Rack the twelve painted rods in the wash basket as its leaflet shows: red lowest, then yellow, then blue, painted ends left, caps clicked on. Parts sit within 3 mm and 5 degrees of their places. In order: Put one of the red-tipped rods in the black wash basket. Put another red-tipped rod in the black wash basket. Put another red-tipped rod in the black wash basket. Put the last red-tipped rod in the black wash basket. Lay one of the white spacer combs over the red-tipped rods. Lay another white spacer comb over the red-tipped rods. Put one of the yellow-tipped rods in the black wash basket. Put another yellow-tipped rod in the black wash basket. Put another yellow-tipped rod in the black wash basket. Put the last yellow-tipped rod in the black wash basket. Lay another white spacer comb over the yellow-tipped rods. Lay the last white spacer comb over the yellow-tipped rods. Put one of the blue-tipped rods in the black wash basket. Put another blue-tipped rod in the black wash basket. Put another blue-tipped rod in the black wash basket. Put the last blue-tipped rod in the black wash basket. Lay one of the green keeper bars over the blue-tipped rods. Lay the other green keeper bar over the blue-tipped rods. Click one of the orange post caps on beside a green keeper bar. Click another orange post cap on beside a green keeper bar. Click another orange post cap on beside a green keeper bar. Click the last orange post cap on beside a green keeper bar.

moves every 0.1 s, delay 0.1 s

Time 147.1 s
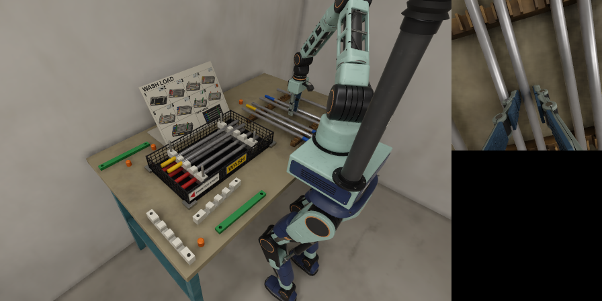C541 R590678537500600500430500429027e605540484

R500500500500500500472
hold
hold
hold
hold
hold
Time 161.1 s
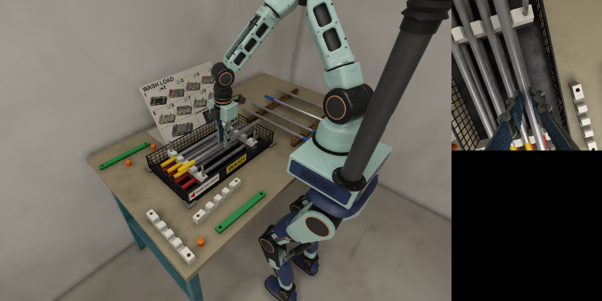C541 R499657446500600500571500430016e560526461

R500497500
R500499500
R500506500
R500515500
R500522499
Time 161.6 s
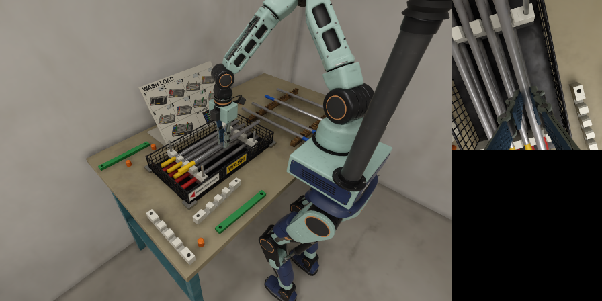C541 R499660446500600500571500430016e560527462

R500524500
R501522500
R500517500
R500511500
R500506500
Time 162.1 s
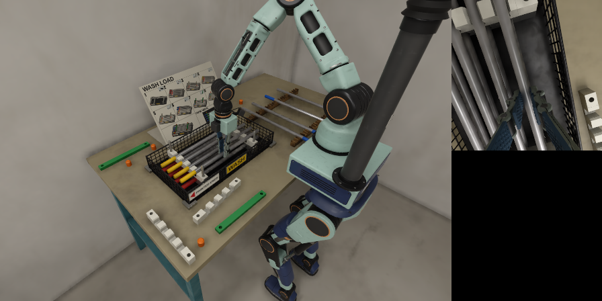C541 R499672446500600499572499430016e551533464

R500501500e500503503
hold
hold
R500501500500500500514
R500501500500500500511
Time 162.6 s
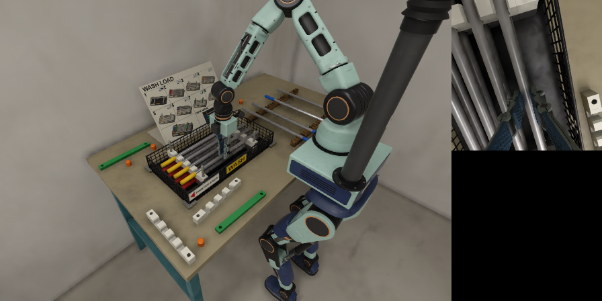C541 R499674446500600500571500430016e550535465

hold
hold
R501499499
R501493499
R500485497500500500514
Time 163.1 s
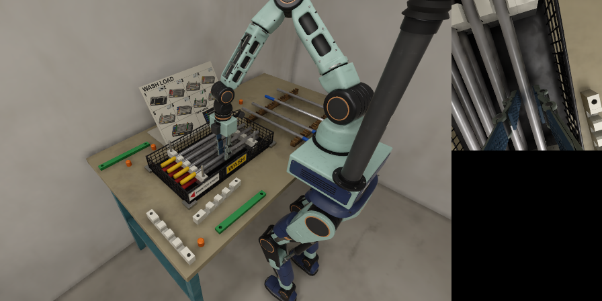C541 R499673446500600500571500430027e550535465

R499473490500499500500
R498466480500498500500
R498469468500498500500
R496476458500498500500
R495486452
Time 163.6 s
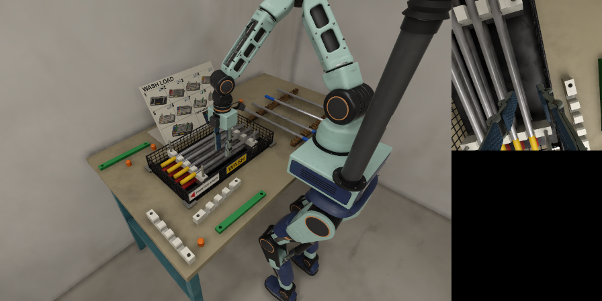C541 R498659435500600500573500432041e556527459

R495493450499499499500
R496499450499498499500
R496504450e478505482
R496511451500499500500e473509482
R495519454500499500500
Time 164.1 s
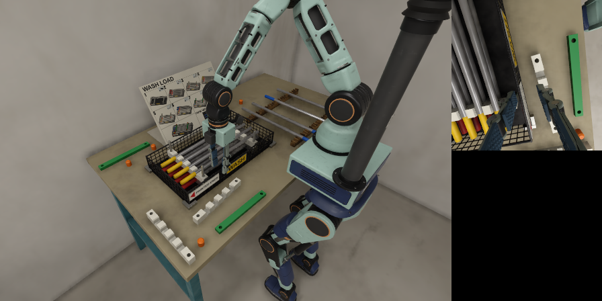C541 R496657408501600500575500434041e547525446

R496528463499498500500
R498533475
R499529486499499501500
R499519495500499501500
R500509500
